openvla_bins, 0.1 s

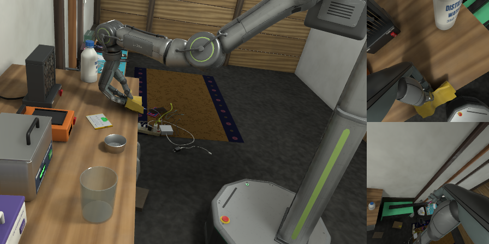R 117 -1063 1076, -17 85 50, -85 -38 36, 114, tips 18 -13 147, 25 124 148, 5 125 149, -15 125 145, -33 123 122. L -210 -92 1173, 56 67 49, 82 -53 -21, 0, tips 17 -46 149, 23 -62 150, 5 -58 150, -15 -57 144, -32 -60 130. Camera 1365, 17 -85 -50

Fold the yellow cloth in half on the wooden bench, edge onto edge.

128 128 128 128 128 128 255 128 128 128 128 128 128 128 128 128 128 128 128 128 128 128 119 127 126 128 128 128 1 128 128 128 128 128 128 128 128 128 128 128 128 128 128 128
